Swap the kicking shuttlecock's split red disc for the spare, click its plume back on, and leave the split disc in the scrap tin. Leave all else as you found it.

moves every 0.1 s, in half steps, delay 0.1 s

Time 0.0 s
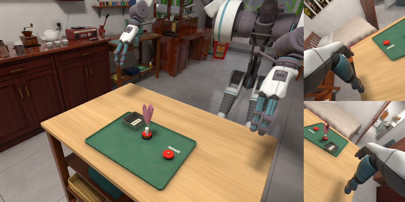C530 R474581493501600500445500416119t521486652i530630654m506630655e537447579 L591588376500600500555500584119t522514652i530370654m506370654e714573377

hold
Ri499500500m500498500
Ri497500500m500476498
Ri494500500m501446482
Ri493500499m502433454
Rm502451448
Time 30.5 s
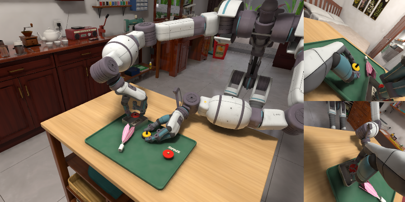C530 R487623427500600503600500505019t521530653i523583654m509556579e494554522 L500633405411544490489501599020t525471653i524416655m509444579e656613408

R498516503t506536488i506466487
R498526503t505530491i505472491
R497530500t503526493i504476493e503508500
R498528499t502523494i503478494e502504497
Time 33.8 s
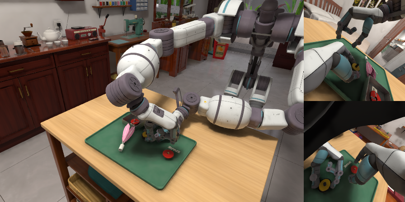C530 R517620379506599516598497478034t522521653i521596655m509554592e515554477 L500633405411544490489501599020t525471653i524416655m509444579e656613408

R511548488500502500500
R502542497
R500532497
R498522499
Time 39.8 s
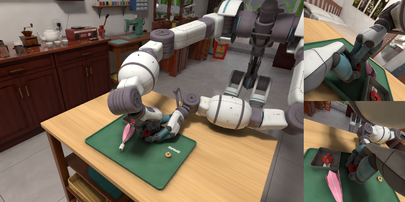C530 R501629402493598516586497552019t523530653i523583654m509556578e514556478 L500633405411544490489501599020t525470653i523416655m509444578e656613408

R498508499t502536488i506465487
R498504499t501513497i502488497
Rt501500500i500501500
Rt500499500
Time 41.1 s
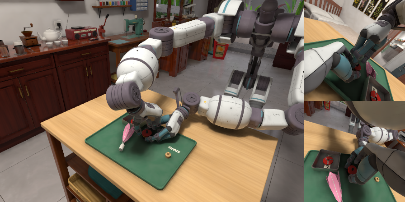C530 R500623402493599515586498551030t522522653i522593654m509554590e513553479 L500633405411544490489501599020t525471653i523416655m509444578e656613408

R467490484476522495500
R460500481472526494500
R458502479472526494500
R458504479472526494500
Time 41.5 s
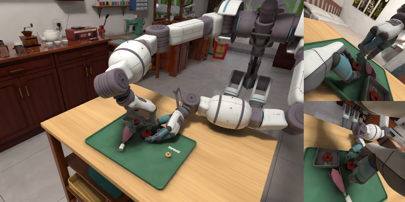C530 R494620398498600499593502537029t522523653i522592654m509554592e509551485 L500633405411544490489501599020t525471653i523416655m509444578e656613408

R459506478472526494500
R458506479470528493500
R459504478470528493500e477508548
R458506479469526495500
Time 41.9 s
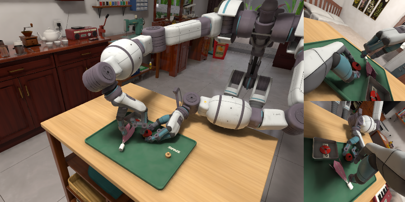C530 R486620393500598480598503518029t522523653i522592654m509554592e505554492 L500633405411544490489501599020t525471653i524416655m509444578e656613408

R461506479471526496500
R464508481472526494500
R467508481474522496500
R476514485482514497500
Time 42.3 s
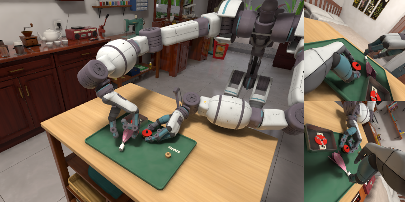C530 R479620388499592462600501499029t522523653i522592654m509554592e501557501 L500633405411544490489501599020t525471653i524416655m509444578e656613408

R487520491491508499500
R495516494
hold
hold
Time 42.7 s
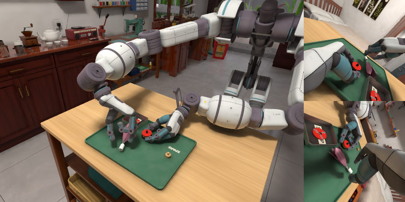C530 R476623386497590456600500494029t522523653i522592654m509554592e501560504 L500633405411544490489501599020t525471653i523416655m509444578e656613408

R498504499
Rt499501500i500499500
R500506500500504500500t499504500i500496500
R502508501500508500500t499508500
R504514505500514500500t500504500i500496500
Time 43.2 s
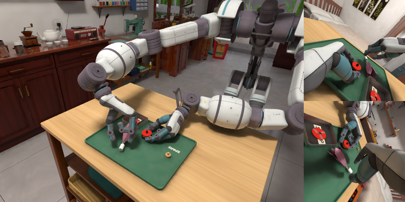C530 R476623386496590456600500492026t521526653i522590654m509554592e500560505 L500633405411544490489501599020t525471653i524416655m509444578e656613408

R504518505498518499500t500503500i500496500
R504524505498516499500t500503500i500496500
R500524500498510499500i500496500
R501526496t500499500i500501500
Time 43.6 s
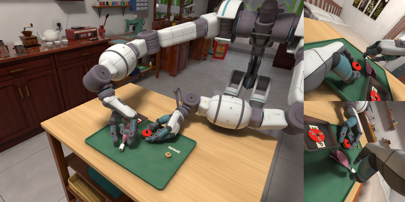C530 R477626387492590457598500481019t521531653i522586655m509554592e498562512 L500633405411544490489501599020t525470653i523416655m509444578e656613408

R499524494500502500500t501508498i501491498m500500499e502504497
R499516494t500500501i500499500m499500501
R498506496t500504500i500496500m499500500
Rt501514497i502487497m500500497
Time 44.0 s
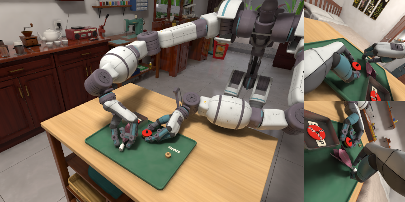C530 R477630386491590457598500480013t522534653i523581654m508554592e499563512 L500633405411544490489501599020t525471653i523416655m509444578e656613408

Rt500502500i500499500m500501500
Rt500498501i500503501 Lt504453481
R498502499t499496501i499504501m500500502
R497500500t501506499i501494499m500500498
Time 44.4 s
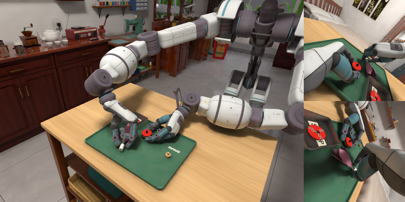C530 R477630386491590456598500480010t522537653i523580654m508555592e499563511 L500633405411544490489501599020t525471653i524416655m509444578e656613408

Rt501514496i502486496m500500496
Rt500501501i500501501m500500501
Rt499497501
Rt500503500i500499500m500500501
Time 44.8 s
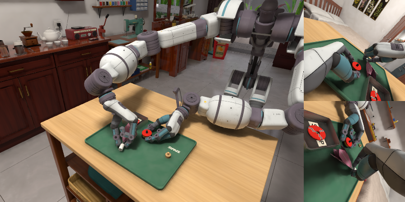C530 R477630386491590456598500480003t522541652i524576654m508554591e499563512 L500633405411544490489501599020t525471653i524416655m509444578e656613408

Rt501512497i502488497m500500496
Rt501515496i502485496
Rt500499500i500502500m500500502
R498502499t500505499i500496499m500500501
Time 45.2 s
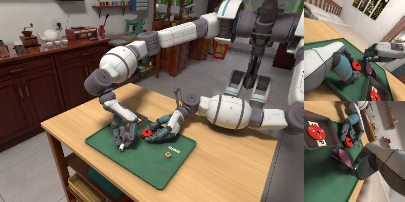C530 R477630386491590456598500480000t522544652i524574654m509554588e499563512 L500633405411544490489501599020t525471653i524416655m509444578e656613408

R498490499t501511497i501490497m500500497
R498476499t502513496i502487496m500500496
R502460501501502498500t502514496i502487496m500500496
R506456505504504495500m500500496
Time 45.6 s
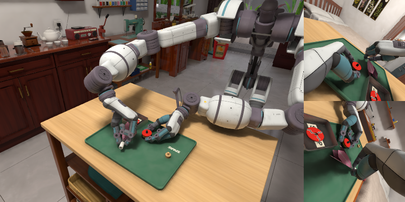C530 R477626386491590456598500480000t521544652i524574654m509554587e498562512 L500633405411544490489501599020t525471653i524416655m509444578e656613408

R506466505507510488500
R503482502511516481500i502487496m500500496e499488494
R504494501515522476500m500500496
R506496502516524475500
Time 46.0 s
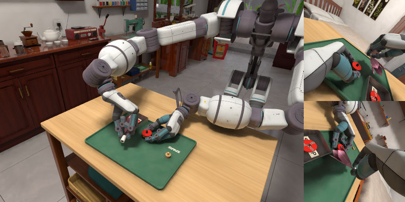C530 R479620388496593463595492471000t522544652i524574654m509555582e497560513 L500633405411544490489501599020t525471653i524416655m509444578e656613408

R508500506517522473500m500501497
R507498508517522473500
R507500508517524473500
R508500506516524475500
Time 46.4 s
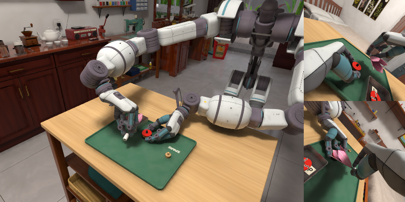C530 R482619390509596474586480454000t522544652i524574654m509556579e498560512 L500633405411544490489501599020t525471653i524416655m509444578e656613408

R510500507516524475500
R509500509516522475500e497500510
R509500509516522475500e497500510
R507500508516524475500e498504513
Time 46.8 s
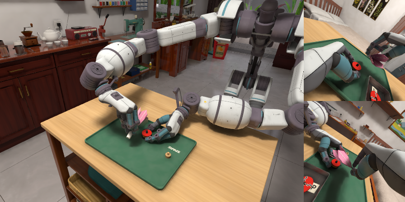C530 R484618392523596483573472437000t522544652i524574654m509556579e498561513 L500633405411544490489501599020t525471653i524416655m509444578e656613408

R508500506514524473500e497508515
R509502509514522473500
R509504509516522475500
R509502509516524475500
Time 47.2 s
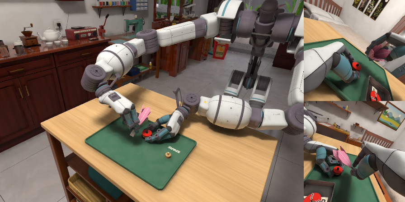C530 R487618394538592489555468423000t522544652i524574654m509556579e497562516 L500633405411544490489501599020t525471653i524416655m509444578e656613408

R509502509517524473500
R509502509517524473500
R510502510514522473500
R509504511516522475500e500520534
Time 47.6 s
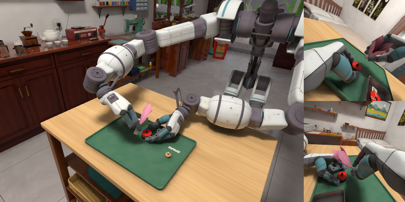C530 R490617396553584492535470411000t522544652i524574654m509556579e496564521 L500633405411544490489501599020t525471653i524416655m509444578e656613408

R509504511516524475500
R509502509516524475500
R507502510514524473500
R510502510514524473500e499520539
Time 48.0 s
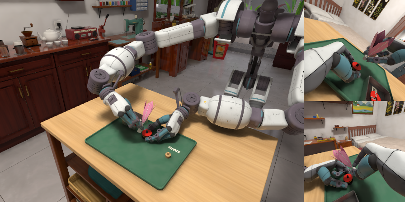C530 R493616399566574492515476404000t522544652i524574654m509556579e496567528 L500633405411544490489501599020t525471653i524416655m509444578e656613408

R511506513516524475500e499520539
R509504511516522475500e499512539
R509502511516522475500e499512539
R510506510516524475500e501518540
